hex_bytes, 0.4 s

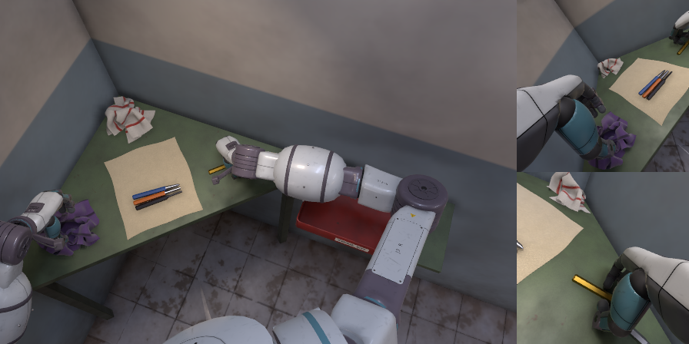R -96 1285 635, 0 100 1, -40 -1 92, 13, tips 24 35 133, 26 82 135, 9 54 93. L -510 1101 376, 0 100 0, 5 0 -100, 60, tips 21 -18 153, 30 -98 155, 6 -99 154. Base. Camera 1286, 0 90 43, 100 0 0

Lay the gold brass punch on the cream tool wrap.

800800827800800800E858018217FE8008008008008008008008008008008008007F4800800800800800800800800800800800800
